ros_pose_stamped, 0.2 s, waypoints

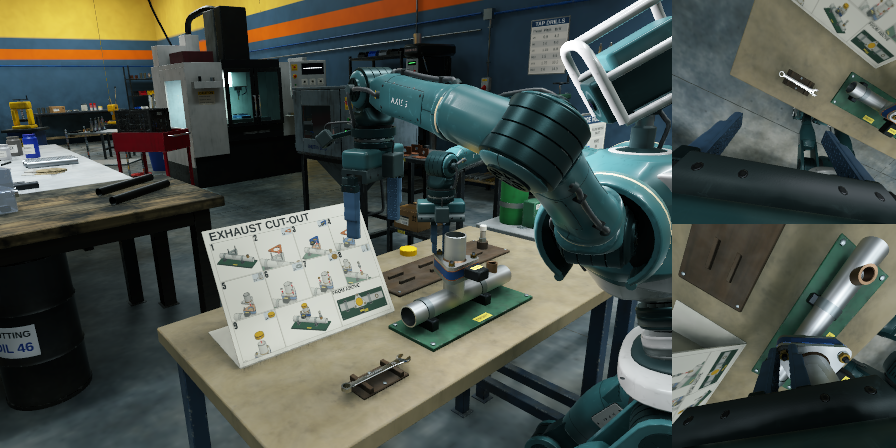R 427 -38 153, 0 0 -100, -86 -52 0, 14. L 352 370 335, 0 0 -100, 0 -100 0, 110. Base. Camera -58 1002 554, 59 -76 -28, -80 -60 -4
right_pose: {position: {x: 0.4269, y: -0.0377, z: 0.1526}, orientation: {x: 0.871, y: -0.491, z: -0.001, w: 0.002}}
right_gripper: {position: 0.0138}
left_pose: {position: {x: 0.3516, y: 0.3704, z: 0.3354}, orientation: {x: -1.000, y: -0.001, z: 0.000, w: 0.000}}
left_gripper: {position: 0.1100}
base: {forward: 0.0000, left: 0.0000, turn_left: 0.000}

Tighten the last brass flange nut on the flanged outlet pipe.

right_pose: {position: {x: 0.4269, y: -0.0374, z: 0.1526}, orientation: {x: 0.868, y: -0.496, z: -0.001, w: 0.002}}
right_gripper: {position: 0.0104}
left_pose: {position: {x: 0.3517, y: 0.3705, z: 0.3354}, orientation: {x: -1.000, y: -0.001, z: 0.000, w: 0.000}}
base: {forward: 0.0001, left: 0.0000, turn_left: 0.000}
